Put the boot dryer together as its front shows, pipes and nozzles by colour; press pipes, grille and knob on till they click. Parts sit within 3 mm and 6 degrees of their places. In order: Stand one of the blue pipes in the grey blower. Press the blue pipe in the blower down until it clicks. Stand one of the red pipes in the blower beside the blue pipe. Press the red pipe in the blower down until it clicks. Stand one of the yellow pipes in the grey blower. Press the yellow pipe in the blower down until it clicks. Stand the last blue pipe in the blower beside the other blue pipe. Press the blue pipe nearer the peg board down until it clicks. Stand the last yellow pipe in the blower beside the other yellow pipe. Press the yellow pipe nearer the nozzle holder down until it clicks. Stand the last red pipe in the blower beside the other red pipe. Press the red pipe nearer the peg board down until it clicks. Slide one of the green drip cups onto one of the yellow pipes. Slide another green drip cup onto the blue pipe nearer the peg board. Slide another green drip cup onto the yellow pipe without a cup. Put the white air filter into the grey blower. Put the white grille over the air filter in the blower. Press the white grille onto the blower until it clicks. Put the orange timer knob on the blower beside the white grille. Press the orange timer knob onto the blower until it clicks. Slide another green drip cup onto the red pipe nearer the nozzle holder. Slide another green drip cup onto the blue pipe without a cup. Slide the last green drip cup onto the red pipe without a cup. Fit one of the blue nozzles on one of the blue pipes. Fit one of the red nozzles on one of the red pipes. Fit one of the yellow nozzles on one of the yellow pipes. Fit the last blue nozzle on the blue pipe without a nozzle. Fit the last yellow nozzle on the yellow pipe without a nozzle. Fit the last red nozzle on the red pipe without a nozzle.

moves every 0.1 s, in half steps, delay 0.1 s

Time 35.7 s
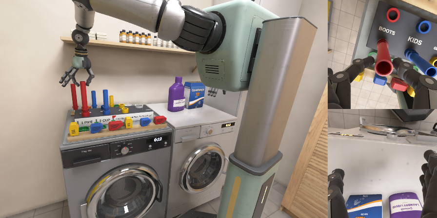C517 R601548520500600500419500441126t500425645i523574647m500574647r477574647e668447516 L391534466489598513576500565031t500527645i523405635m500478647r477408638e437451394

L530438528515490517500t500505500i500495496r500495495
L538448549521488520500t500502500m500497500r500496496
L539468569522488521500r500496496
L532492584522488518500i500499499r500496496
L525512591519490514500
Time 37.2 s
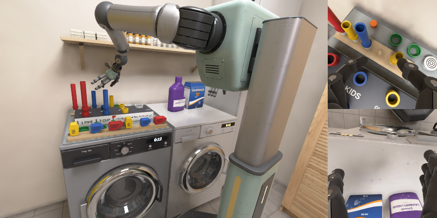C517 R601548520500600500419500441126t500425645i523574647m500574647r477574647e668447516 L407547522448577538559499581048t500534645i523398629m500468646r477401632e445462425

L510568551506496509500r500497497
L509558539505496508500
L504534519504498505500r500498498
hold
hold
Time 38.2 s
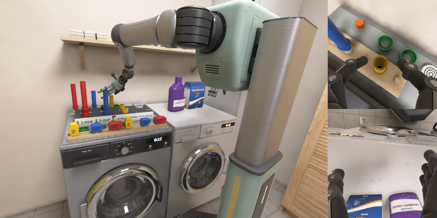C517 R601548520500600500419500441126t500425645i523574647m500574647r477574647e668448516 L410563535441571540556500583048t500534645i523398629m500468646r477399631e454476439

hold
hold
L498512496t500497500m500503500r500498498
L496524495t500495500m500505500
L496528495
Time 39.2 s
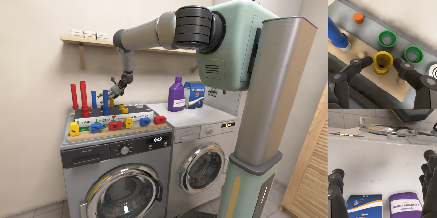C517 R601548520500600500419500441126t500425645i523574647m500574647r477574647e668448516 L408571534441571540556500583032t500526645i523398629m500477646r477400631e455481440

Lt500495500m500505500
Lt500495500m500505500
L499498497t500495499i500500501m500508498r500498498
Lt500484494i500503503m500525489r500501500
Lt500474487i500506505m500539477r500503503
Lt500470485i500506505m500542474r500505504
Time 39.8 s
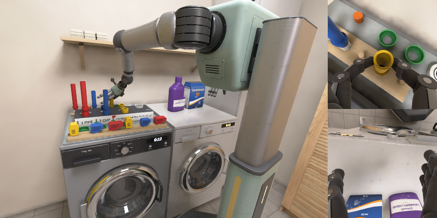C517 R601548520500600500419500441126t500425645i523574647m500574647r477574647e668448516 L408572534441571540556500583022t500522645i523398629m500482646r477401633e455481440

L502494497t500470485i500506505m500542474r500505504
L502486497i500506505r500505504
L499476497i500507505r500505503
L498470496i500507505
L500462496i500507504r500503502
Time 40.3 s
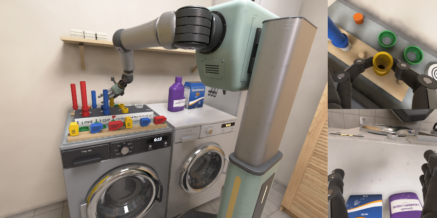C517 R601548520500600500419500441126t500425645i523574647m500574647r477574647e668448516 L409570534441571540556500583020t500520644i523407637m500482646r477409639e455480440

L500454496i500506504r500506503
L507450488500504500500
L520448479498510499500i500504502r500504502
L535452463498520499500t500472486i500502501r500505502
L547460454501526498500
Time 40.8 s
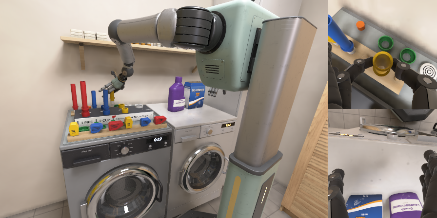C517 R601548520500600500419500441126t500425645i523574647m500574647r477574647e668448516 L411558533443571542559500581020t500520644i523415642m500482646r477416642e451471435

L546468453501524498500i500502501r500505502
L539476461500520500500
L529486473500516500500
L521496482500510500500
L511498490
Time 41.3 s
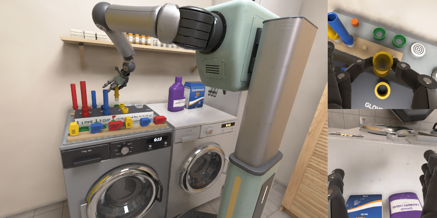C517 R601548520500600500419500441126t500425645i523574647m500574647r477574647e668447516 L422550523452571553574500567020t500520644i523418644m500482646r477422645e442462420

L503498495500502500500
hold
hold
L510500487
L519502481
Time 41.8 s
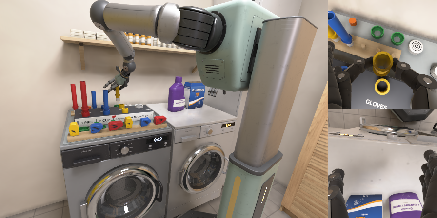C517 R601548520500600500419500441126t500425645i523574647m500574647r477574647e668447516 L423550522454570554576500565020t500520644i523418644m500482646r477422645e442461418

L523502479499500502500
L523502479
L522502480
L519504484
L516502486e503496507
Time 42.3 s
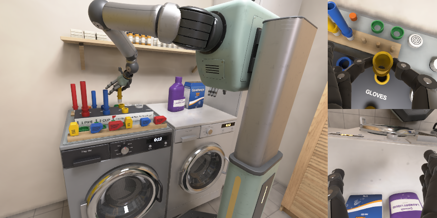C517 R601548520500600500419500441126t500425645i523574647m500574647r477574647e668447516 L429551517453570553576501565020t500520644i523418644m500482646r477422645e441461416

L512502489499500502500
L508502491
L506502494
L503506495
L499510497
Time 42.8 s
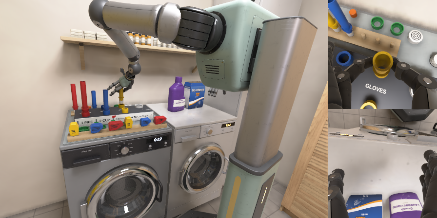C517 R601548520500600500419500441126t500425645i523574647m500574647r477574647e668448516 L431552515452570553576502565020t500520644i523418644m500482646r477422645e441460416

L499516497
L501518498
L500512496
hold
L499498497
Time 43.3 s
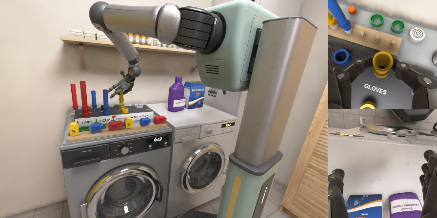C517 R601548520500600500419500441126t500425645i523574647m500574647r477574647e668448516 L431556515452570553576502565020t500520644i523418644m500482646r477422645e441463417

hold
L501500498498500499500t500478491i500501500m500534482
L499506497493500493500t500492498m500513496
L498510499485498486500t500501500i500499500m500500501
L497512501481498481500i500499500m500500499
L497510501479500480500t500501499m500500499
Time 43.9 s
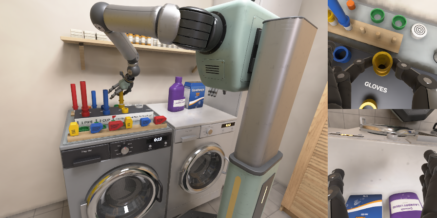C517 R601548520500600500419500441126t500425645i523574647m500574647r477574647e668448516 L431558515456576548575502566022t500521644i523419644m500481647r477422645e442463419

L498504499478500482500
L498500499480500483500t500502500m500498500
L496510502481500481500t500507500i500493496m500492500r500492496
L494526506479500480500t500513501i500489493m500488500r500486493
L494542510480500483500t500514501i500489493m500487500r500486492
